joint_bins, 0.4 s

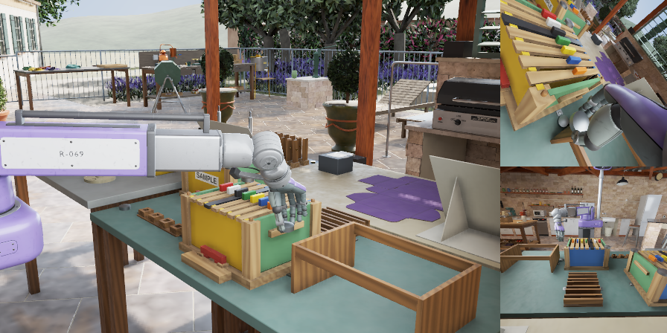R joints 31 87 113 31 -65 -68, 657 -262 957, 4 -9 -99, 89 46 -1, 35, tips 13 23 124, 21 73 124, 3 73 124, -13 82 120, -27 84 106. Torso joints 691. Base. Camera -146 -1085 1398, 62 74 -25, 76 -65 0

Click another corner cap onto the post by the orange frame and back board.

106 139 177 119 128 150 56 128 128 128 128 128 128 128 128 128 128 128 128 128 128 128 128 128 128 128
